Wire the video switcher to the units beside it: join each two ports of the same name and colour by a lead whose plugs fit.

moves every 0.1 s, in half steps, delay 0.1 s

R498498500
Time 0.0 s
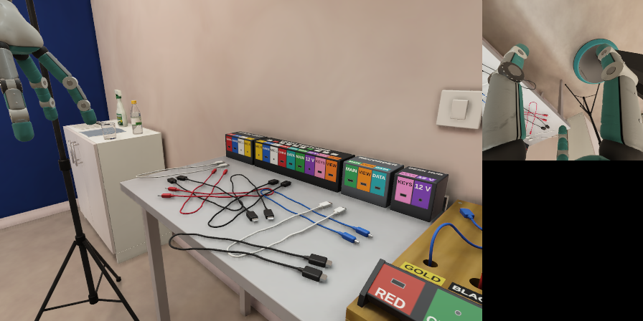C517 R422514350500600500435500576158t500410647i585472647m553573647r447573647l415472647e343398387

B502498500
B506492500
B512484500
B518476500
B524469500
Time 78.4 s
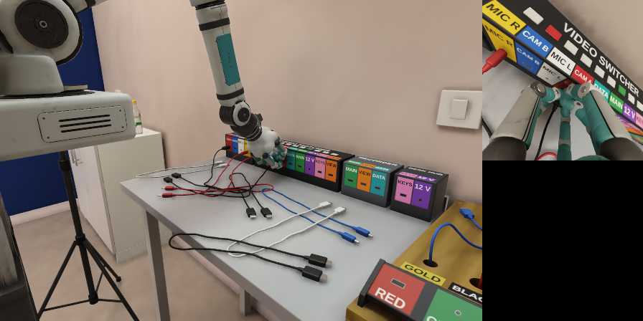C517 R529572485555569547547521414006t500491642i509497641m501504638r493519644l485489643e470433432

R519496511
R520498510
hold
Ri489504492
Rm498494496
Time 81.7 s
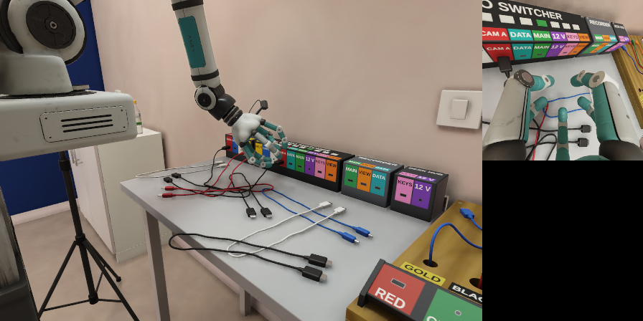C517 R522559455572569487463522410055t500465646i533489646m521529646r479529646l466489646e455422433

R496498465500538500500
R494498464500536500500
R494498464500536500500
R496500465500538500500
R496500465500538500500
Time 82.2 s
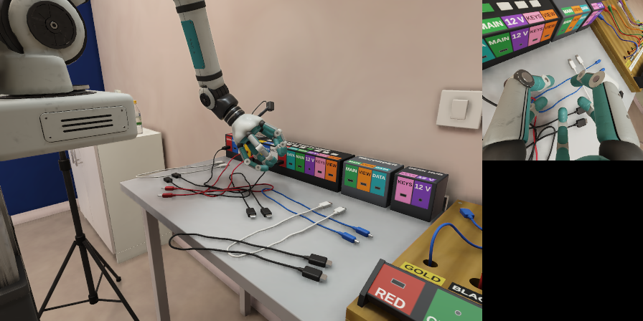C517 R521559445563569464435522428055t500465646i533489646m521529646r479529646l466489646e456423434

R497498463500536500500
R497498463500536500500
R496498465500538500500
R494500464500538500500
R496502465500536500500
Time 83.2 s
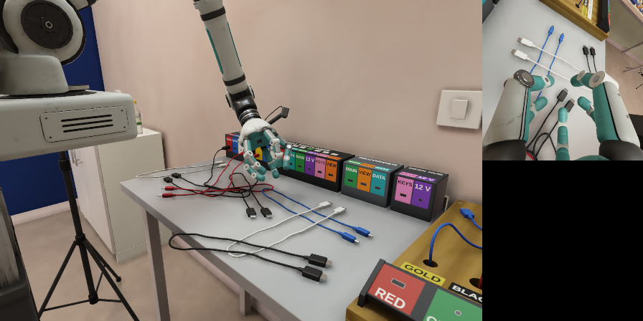C517 R517562427526569432404522486055t500465646i533489646m521529646r479529646l466489646e467431432

R498516473500530500500
R497510482501520498500
hold
R499500497500502500500
hold
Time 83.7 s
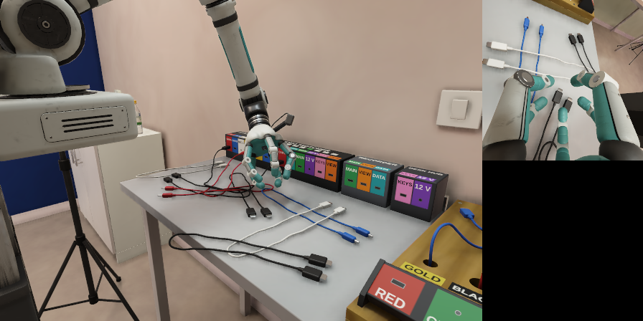C517 R517565422514569429403523504055t500465646i533489646m521529646r479529646l466489646e470434432

hold
R490510482500494500500i499500500m499499500r500499500l501500500
R480524467500490500500t500501500i498501500r501498500l502501500
R479544469500490500500t500504499i494502498m496494498r504494498l506502498
R487560478500492500500t500499500i501500500m500500501r501500500l499500500
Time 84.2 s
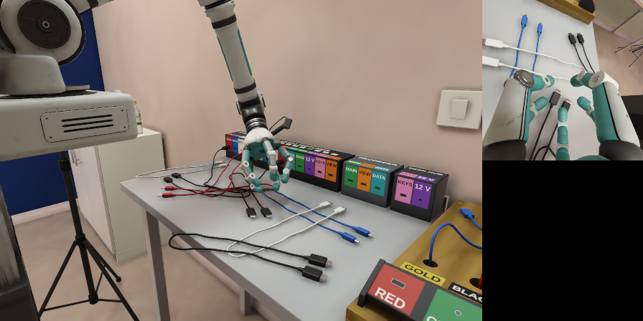C517 R514568418516568429403523500053t500465646i532489646m520528646r480528646l467489646e471435432

R495556490t500502500i496501499m497497499r502497499l504501499
R499540495t500499501i503499501m501502501r498502501l499500501
R499520497500500500500
R498512496t500500501i501500501m500500501r496501502l499500501
R499510495t500504500i496502500m497496500r496499502l503501500
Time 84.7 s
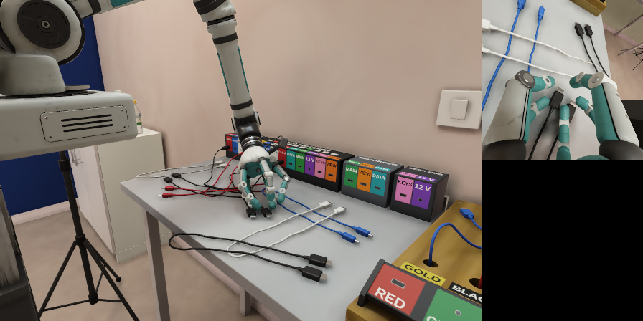C517 R513578417518568429403522497046t500466647i532489646m519527646r488523644l468490646e474441435

R499510497t500508500i492503500m495493500r497497503l507502500
R499512497t500510500i490503500m494491500r498495503l510503500
R499512497t500511500i489503500m493490500r499494503l511504500
R499508497t500511500i490503500m497495500r496499503l511504500
Rt500506500i495502500m497495500r495499504l499500500
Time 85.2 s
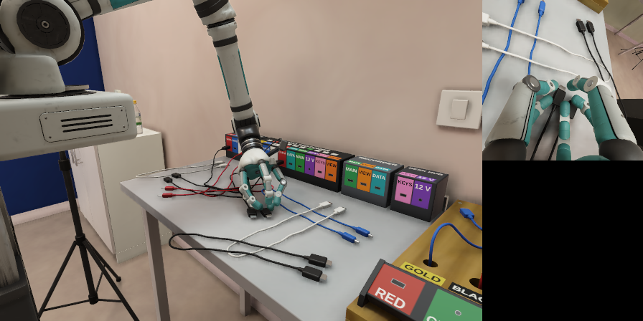C517 R513580418517569429402522497023t500478647i521493647m512517647r495515643l477491647e474443436

Rt500501499i499500499m499498499r493500502l502503498
R500502496t500502498i496501497m496495497r495497500l506505496
Rt500505496i492503495m494492494r498493498l512506494
Rt500506497i492503496m494492495r498493498l512507495
Rr498493499l511507495
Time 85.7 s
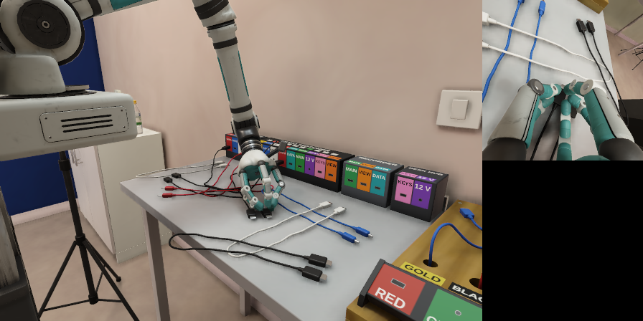C517 R513581418518568429403522497012t500485644i513496643m509510644r497512642l483492645e474443436

R499500497l506505497
Ri497501499m495497498l505504497
Rt500497502i503500502m499502501r494503504l499502501
R501500498500498500500
R508502502500494500500t500499501i501501501m498500500r495501503l501503500
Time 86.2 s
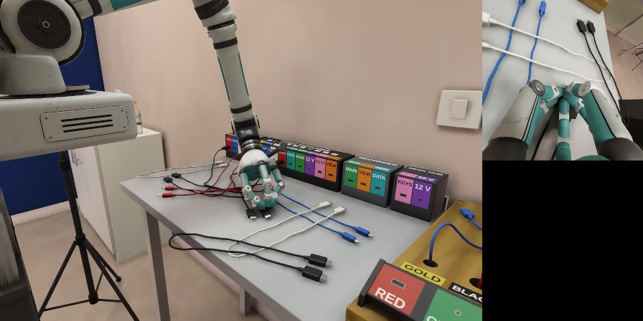C517 R513581418518568429403523497009t500486644i512495644m509509645r497509642l485493645e474444436

R513504506500492500500t500504498i495502497m494495496r498497500l508505496
R515504507500490500500t500505498i493502497m494494496r499497499l508504495
R513504506500492500500t500502499i496501498m496497497r498499500l504502497
R509502501t500492501i507498501m503506500r492508504l493498501
R504498498t500481502i518495503m510516502r484518506l482494503
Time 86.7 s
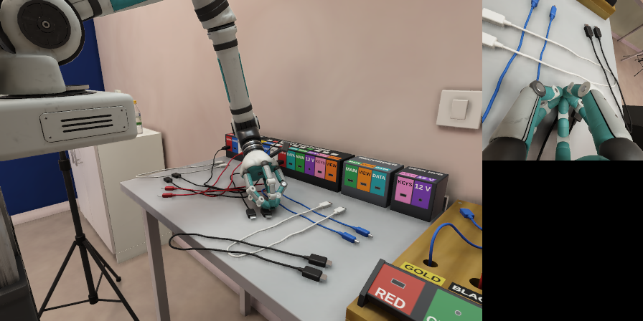C517 R516582420523568430403522490006t500487644i511496644m508509644r497506641l488496643e474445437

R501496494t500479502i522494503m512519502r483521506l479493503
R500496493r481524506
R500498493t500493501i510497501r480525507l487496502
R500500493m502504501r479525508l489497502
R500502493r478524507l490498501
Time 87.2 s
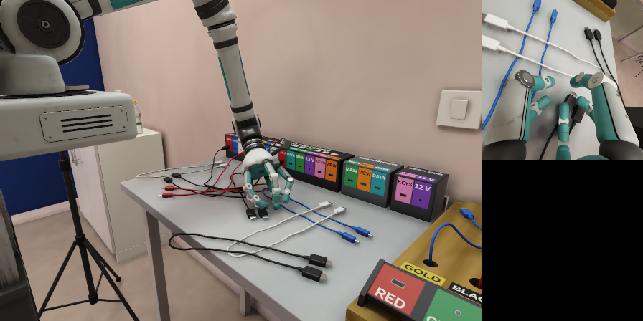C517 R517580419523568430403523490044t500465646i532490647m520527646r490519640l471490645e474443436

R501502491r478522507l491498502
R499502490r482518504l491499502
R498502492500500500500r482517504l492499502
R498502492l493499502
R498502492
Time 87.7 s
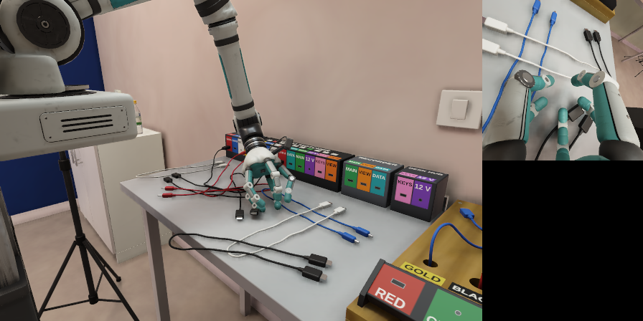C517 R517579418522569431403522490056t500464647i534489647m521529647r478530646l465489646e474442435

R496502491r486515503
R496502491r487514503l496498502
R498500492
R498502492r490513503l498499501
Rr491511503l500500501
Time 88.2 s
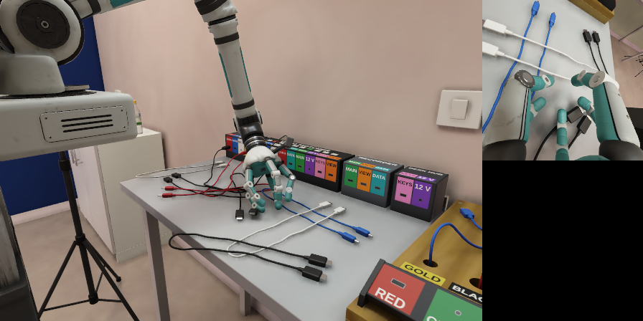C517 R518578418522569431403522490059t500464647i534489647m521529647r475532647l461488648e474441434

Rr492510503l501500500
Rr493510503l502500500
Rr494509502l503501499
R498494492t500504500i497501500m498497500r502500500l506502499
R498474492t500507500i493502500m496494500r506494499l509503499
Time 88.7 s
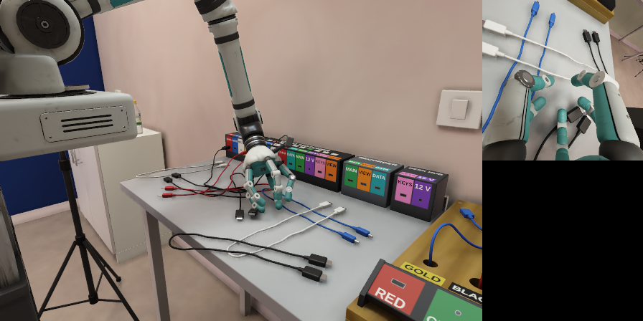C517 R517578418522569431403522491059t500465647i534489647m521529647r475532648l463488648e474441434

R499452495498506499500t500510500i490503500m494492500r509489498l511503499
R500438500498522499500t500511500i489503500m493491500r509487499l512504500
R499438506500534500500t500511500i489504500m493490500r508489499l512504500
R495444516500538500500t500511500i489504500m493490500r508490500l512504500
R486456527500538500500t500506499i494502499m496495499r507491499l506502499
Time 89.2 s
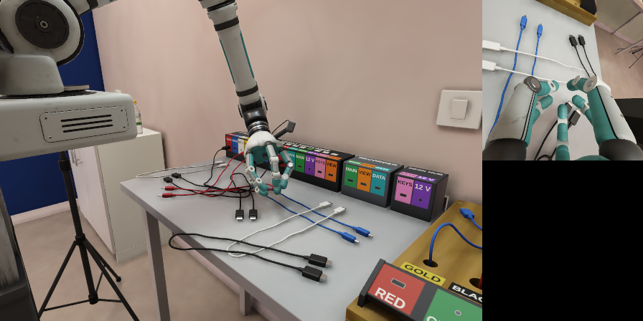C517 R517565418510568428403522507029t500480647i521493647m513518647r485520647l479493648e472433430

R476478539500538500500t500504499i494502499m497495499r504495499l506502499
R474498547500540500500i497501499l503501499
R474516547500540500500t500504498i494502497m496494497r503496497l507502497
R478524540500536500500t500499500i499500500m499500500r500499500l501500500
R481526531499530502500t500502499i496501498m497497498r502496498l504501498
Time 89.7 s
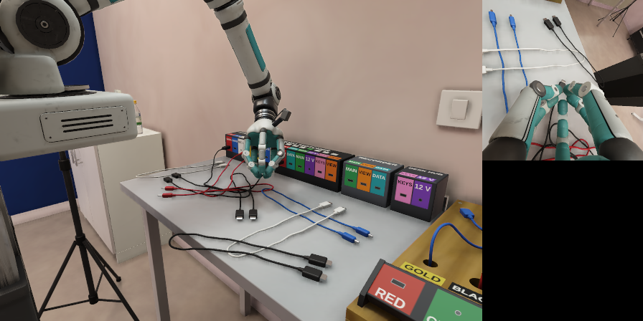C517 R510563430485568429411523540012t500486645i513496645m508510645r491512645l487496646e474440433

R486522520500522500500t500504498i493502496m496494496r504494496l507502496
R493512508t500506497i491503495m495493495r506493495l509503495
Rt500498502i503499502m502502502r499503502l497499502
Rt500498501i502500501m501501501r499502501l498500501
Rt500501500i500501500m500499500r501500500l501500500
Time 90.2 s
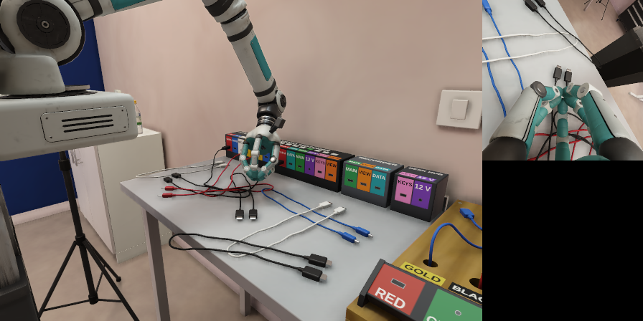C517 R507567434476568431417523551010t500487646i511496645m507510645r492511645l489496645e476444434

R499498490502496501500t500499500i502500501m502502501r500501501l498499501
R496498476502484501500t500499501l498499501
R491500464500474500500
R489498461500468500500
R488502458500472500500
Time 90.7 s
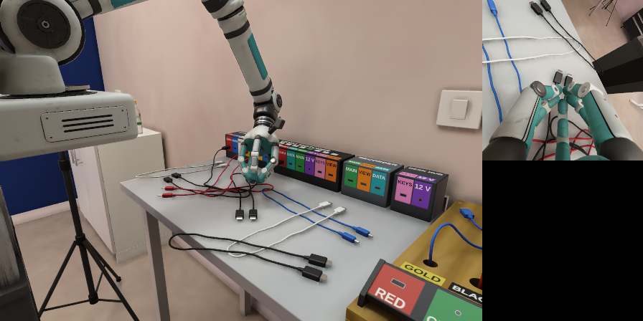C517 R507567430483568429412522543013t500485647i513496646m508512646r492512646l487496646e474441434

R490512454500480500500
R493526458500490500500
R496542476
R498550492t500497500i503499500m502503500r498502500l496499500
R499544497t500493500i507498500m504505500r496505500l493498500
